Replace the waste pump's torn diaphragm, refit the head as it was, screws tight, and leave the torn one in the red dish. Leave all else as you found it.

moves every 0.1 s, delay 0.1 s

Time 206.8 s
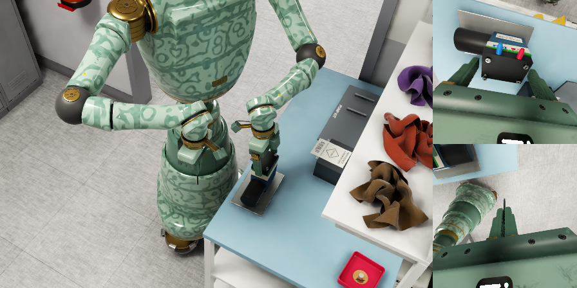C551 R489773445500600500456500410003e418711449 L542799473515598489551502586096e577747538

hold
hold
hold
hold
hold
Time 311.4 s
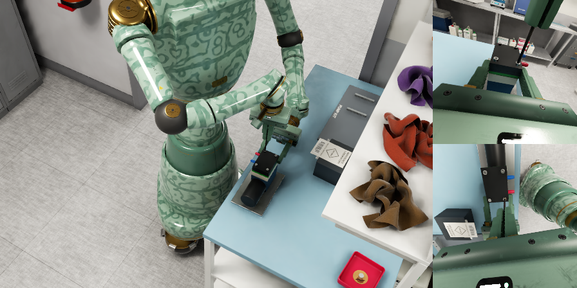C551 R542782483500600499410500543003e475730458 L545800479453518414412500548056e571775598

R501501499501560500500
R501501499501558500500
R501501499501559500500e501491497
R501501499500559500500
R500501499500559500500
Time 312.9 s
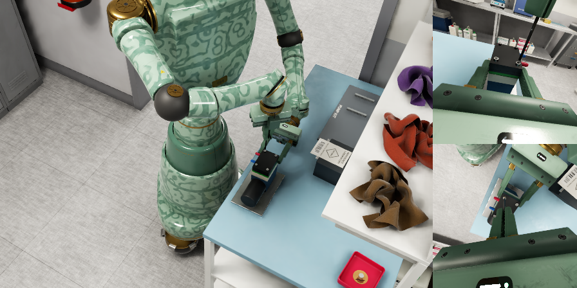C551 R542779481500600500595500530003e477713454 L545800479453518414412500548056e570775598

R499498497500445500500
R498499495499444499500
R497500494499444499500
R496499494499443500500
R495499494499443500500e494513501
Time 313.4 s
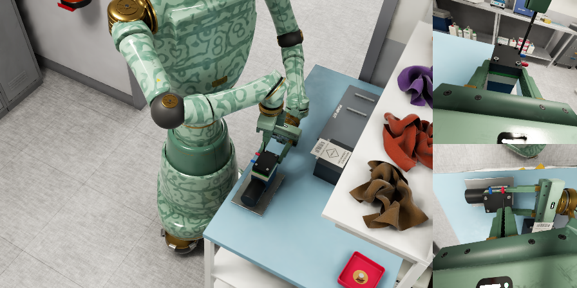C551 R541779479500600500522500598003e474720454 L545800479453518414412500548056e571775598

R495499493499444500500e492515501
R494499492499444500500
R494499493500444500500
R494499493500444500500
R494499492499444500500e492513501
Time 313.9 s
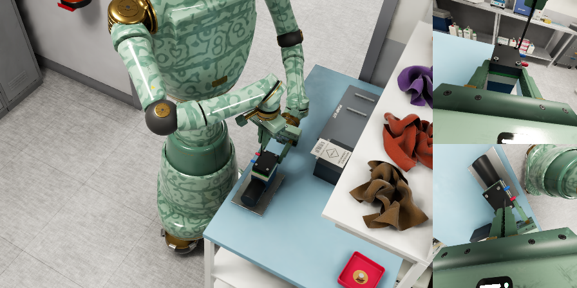C551 R538778475500600500426500567003e470726454 L545800479453518414412500548056e570775598

R493499492499443500500e492515502
R494499493499444500500
R494499493499444499500
R495500493500444500500
R495500494500444500500e495513505
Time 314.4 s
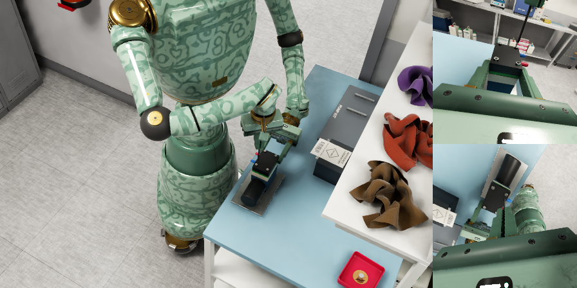C551 R535778471500600500405500469003e466733455 L545800479453518414412500548056e571775598

R497499496499444500500e497514506
R497500497499444500500e498514506
R498500498499444500500
R499499498499444500500
R500499498499443500500
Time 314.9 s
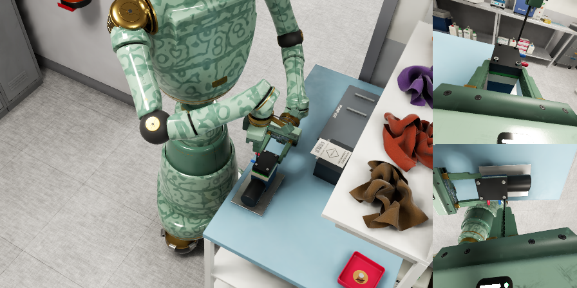C551 R533778469500600500479500402003e464740458 L545800479453518414412500548056e571775598

R500500499500447500500e500507505
R500500500500467500500
hold
hold
R500500500500500500500
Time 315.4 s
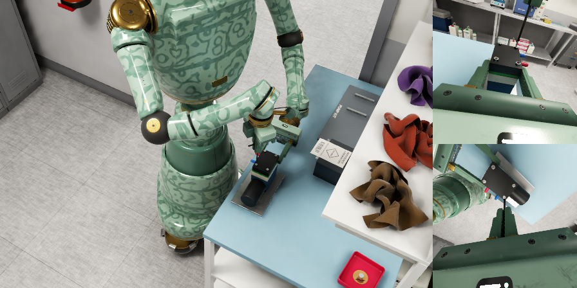C551 R533778468500600500539500408003e465743460 L545800479453518414412500548056e570775598

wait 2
R500504501500501500500 L500499500500499500510
R499509501500502500500 L500499500500499500507
R499510501
R500508500500505500500 L499500501
R500504501500524500500
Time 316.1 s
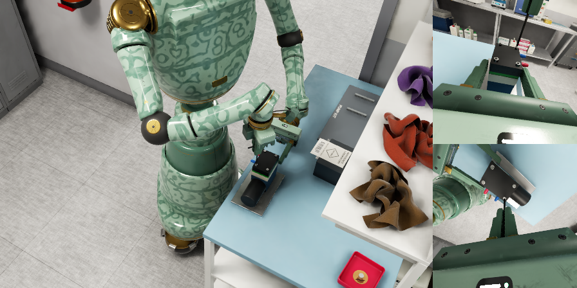C551 R533781468500600500538500407003e464745461 L545800479454518413412500547063e570775598

R500504502500544500500 L500500500
R500503502501553500500
R500503502501557500500e499492494
R501503502501557500500
R501501502501556500500
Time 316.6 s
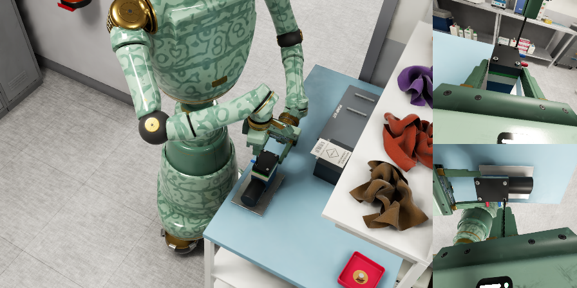C551 R534782469500600500464500407003e464741458 L545800479454518413412500547063e570775598

R501501501500556500500e501491496
R502501501501556500500
R502501501501555500500
R502501501501555500500
R502501500501557500500
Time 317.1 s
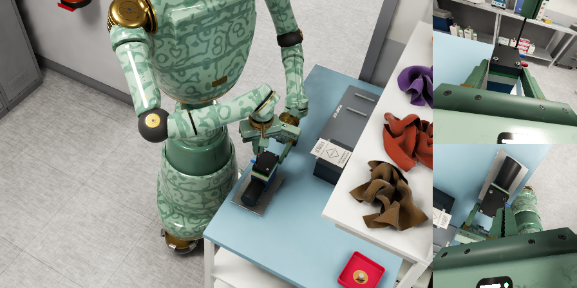C551 R534782469500600500401500484003e464735455 L545800479454518413412500547063e570775598

R502501500501556500500e502493497
R502501500500556500500
R502501500500556500500
R501501499501556499500
R501501499501557499500
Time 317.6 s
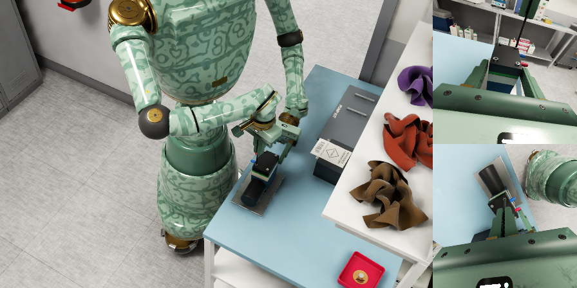C551 R535782469500600499437500577003e465729453 L545800479454518413412500547063e570775598

R501501499501556500500e500493498
R501501499501554500500
R500501499500549500500
R500501499500540499500
R500501499500532499500
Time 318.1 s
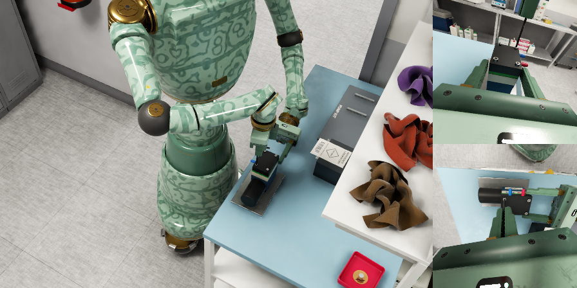C551 R535782468499600500531501595003e466724452 L545800479454518413412500547063e570775598

R500502499500526499500
R500502500500519499500
R500502500500513500500
R500502500500507500500
hold
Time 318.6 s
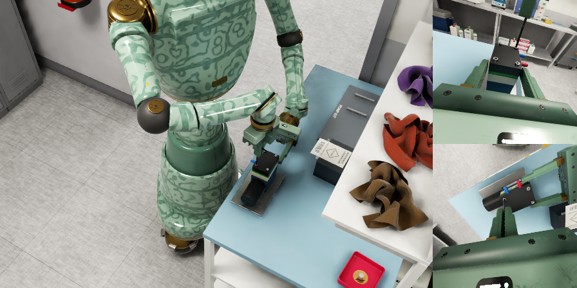C551 R535782468500600500568500574003e466721451 L545800479454518413412500547063e570775598

hold
R500502500500514499500
R500502500500527499500
R499502499500534500500e499498499
R499502500501535500500
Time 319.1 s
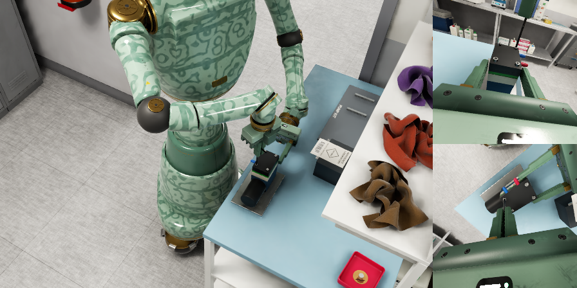C551 R535782468500600500582500558003e466720451 L545800479454518413412500547063e570775598

R499502500500532499500
R499502500500526499500
R500502500500519500500
R500502500500514500500
R500502500500508499500
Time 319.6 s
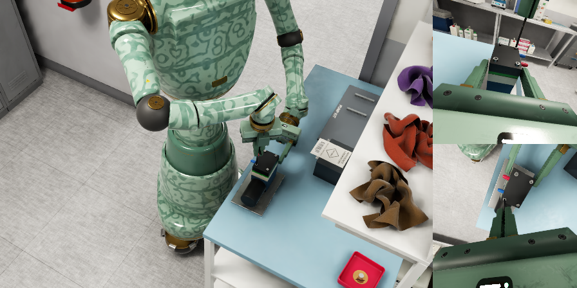C551 R535782467499600500599501511003e466718450 L545800479454518413412500547063e570775598

R500502500500504499500
hold
hold
R500502500500493499500
R501501500500485499500
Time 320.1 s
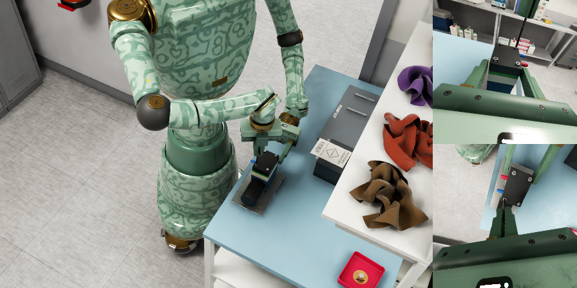C551 R534782467500600500600500505003e466717450 L545800479454518413412500547063e570775598

R501501500500488500500
R500499500
R500496500
R500492501500495499500
R502492501500476499500
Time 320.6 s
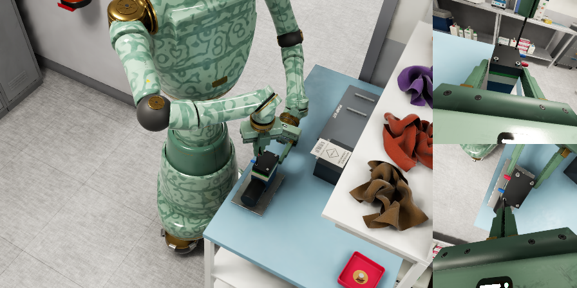C551 R535781467500600500598500519003e466718450 L545800479454518413412500547063e570775598

R503494502500456500500e503509503
R505497503499446500500
R506499504499444500500
R507499505500444500500
R508499507500444500500
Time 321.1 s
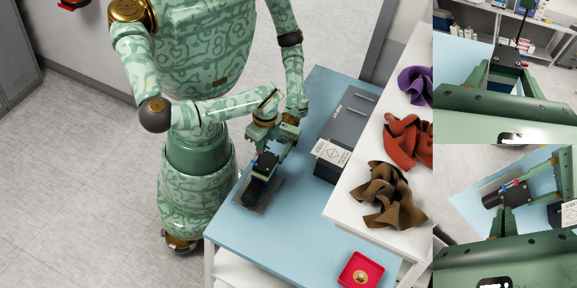C551 R537779469500600500558500581003e467721451 L545800479454518413412500547063e570775598

R509499508499444500500
R509499508499444500500e509514508
R509499508499445499500
R509499508500444499500
R509498508499444500500
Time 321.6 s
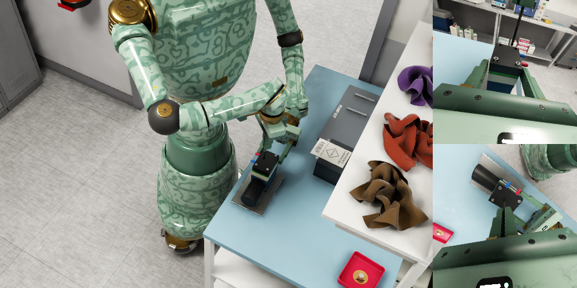C551 R542779472500600500459500591003e472727455 L545800479454518413412500547063e571776598

R509499508499444500500
R509499507499444500500e509513511
R508499507500444500500e508514512
R507499506500444499500e507513511
R506499505499444499500e506512510
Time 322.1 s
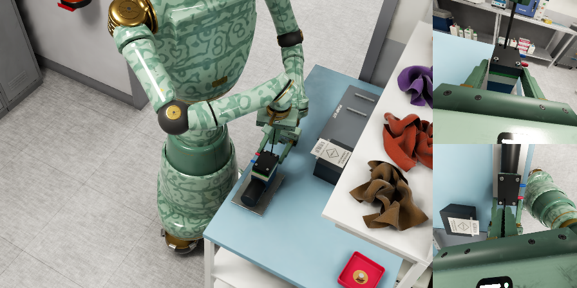C551 R547778476500600500400500510003e477733460 L545800479454518413412500547063e570775598

R505500504499445500500
R504500503499444500500
R503499501499444499500
R501499500500444499500e502512509
R500499499500444500500
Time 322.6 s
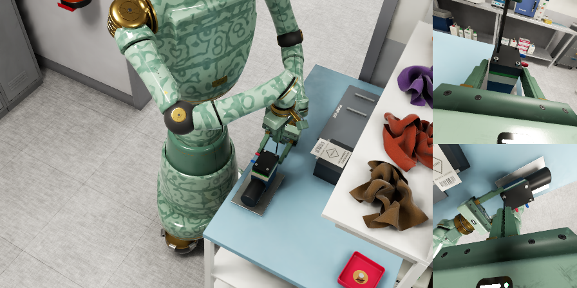C551 R549778478500600500442500419003e480739465 L545800479454518413412500547063e570775598

R499500499499443500500
R500500499499443500500e500504503
R500500499499448500500
R500499499500468500500
R500500500500488500500
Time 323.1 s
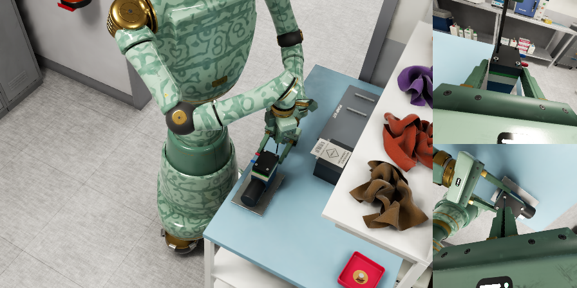C551 R549778477500600500540500408003e481743468 L545800479454518413412500547063e570775598

hold
hold
R499503500500500500500
R499507500500499500500
R499509500
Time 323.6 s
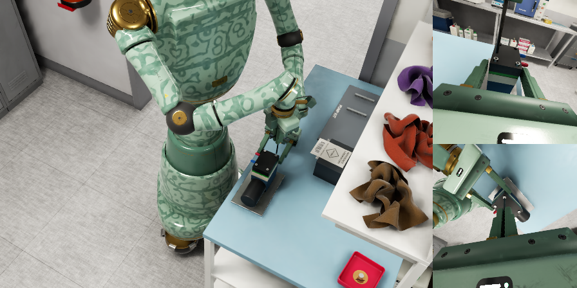C551 R549778477500600500549500413003e481743469 L545800479454518413412500547063e570775598

R500508500500503500500
R500504501501522500500
R499502502501542500500
R499501502500551500500e499494494
R500501502500552500500
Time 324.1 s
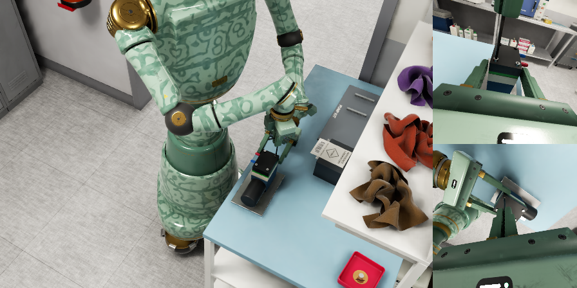C551 R549781477500600500521500402003e480744468 L545800479454518413412500547063e570775598

R500501502501553501500
R501501502501553500500e501492495
R501501502501553500500
R501501502501553500500
R502501502501552500500e502493497
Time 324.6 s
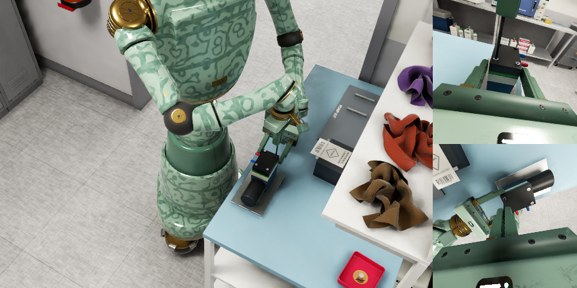C551 R550781478500600500430500429003e480739465 L545800479454518413412500547063e570775598

R502501501501552501500
R502501501501552500500
R502501501501553500500
R502501500501553500500e501494497
R502501500501553500500
